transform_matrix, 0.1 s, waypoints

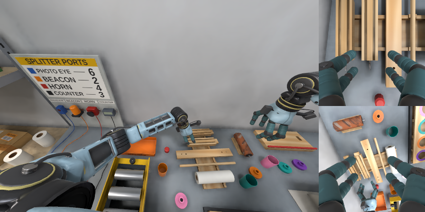R 541 -271 325, 0 0 -100, -99 -11 0, 56, tips 19 -36 131, 19 36 131, -19 36 131, -19 -36 131. L 544 -10 114, 16 -38 -91, -91 -41 0, 56, tips 19 36 131, 19 -36 131, -19 -36 131, -19 36 131. Base. Head 22 41. Camera 133 29 700, 70 28 -66, 37 -93 0
right matrix: 0.109 -0.994 0.004 0.541 -0.994 -0.109 0.004 -0.271 -0.004 -0.005 -1.000 0.325; gripper: 0.056; thumb: 0.019 -0.036 0.131; index: 0.019 0.036 0.131; middle: -0.019 0.036 0.131; ring: -0.019 -0.036 0.131
left matrix: 0.372 -0.913 0.165 0.544 -0.831 -0.407 -0.380 -0.010 0.415 0.005 -0.910 0.114; gripper: 0.056; thumb: 0.019 0.036 0.131; index: 0.019 -0.036 0.131; middle: -0.019 -0.036 0.131; ring: -0.019 0.036 0.131
base: 0.000 0.000 0.000
head: 0.375 0.723

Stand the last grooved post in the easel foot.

right matrix: 0.112 -0.994 0.000 0.541 -0.994 -0.112 0.012 -0.271 -0.012 -0.002 -1.000 0.325; gripper: 0.057; thumb: 0.019 -0.036 0.130; index: 0.019 0.037 0.131; middle: -0.019 0.037 0.131; ring: -0.019 -0.036 0.130
left matrix: 0.370 -0.912 0.177 0.561 -0.829 -0.410 -0.381 -0.038 0.420 -0.005 -0.908 0.110
